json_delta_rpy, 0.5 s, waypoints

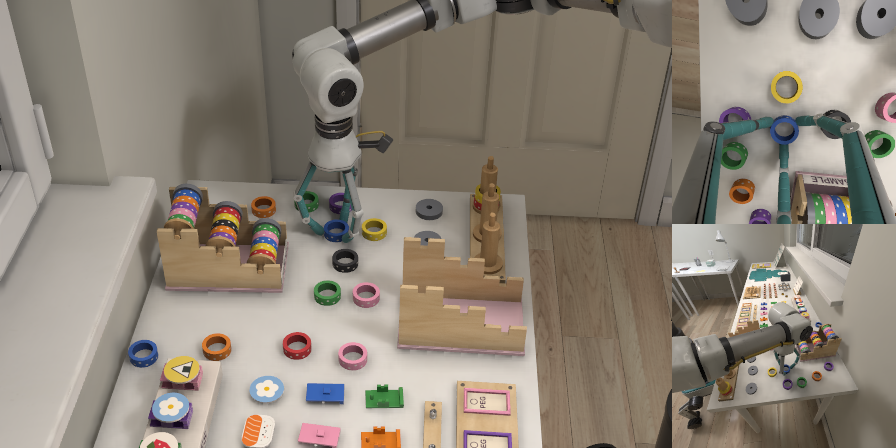R 533 -407 13, 0 0 -100, 57 82 0, 39, tips 0 -25 200, 23 13 199, -23 13 199. Base. Camera 712 891 1115, -10 -76 -64, -99 15 -2

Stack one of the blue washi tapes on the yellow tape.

{"arm": {"position": {"x": -34.7, "y": -0.5, "z": 58.1}, "rotation": {"roll": 0.1, "pitch": 0.0, "yaw": 3.6}, "grip": 0.12, "thumb": {"thumb_x": 0.0, "thumb_y": 21.4, "thumb_z": -7.3}, "index": {"index_x": -26.3, "index_y": -16.0, "index_z": -10.1}, "middle": {"middle_x": 26.6, "middle_y": -15.3, "middle_z": -10.2}}, "base": {"forward": -0.1, "left": 0.0, "turn_left": 0.0}}
